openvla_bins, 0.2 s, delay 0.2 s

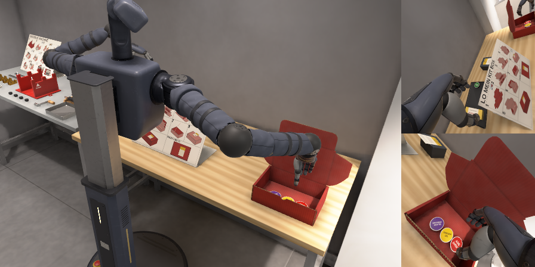R 370 166 1221, -4 90 43, 34 -39 85, 66, tips 15 6 124, 21 87 126, 4 87 125, -12 88 122, -28 89 109. L -299 -329 1605, 7 86 51, -98 16 -13, 66, tips 15 -6 124, 21 -87 125, 4 -87 125, -12 -88 122, -28 -90 109. Base. Camera 1696, 2 -87 -50

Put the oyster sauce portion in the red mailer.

106 97 126 129 134 131 176 128 128 128 128 128 128 128 128 128 128 128 128 128 128 128 128 128 128 128 128 128 175 128 128 128 128 128 128 128 128 128 128 128 128 128 128 128 128 128 128
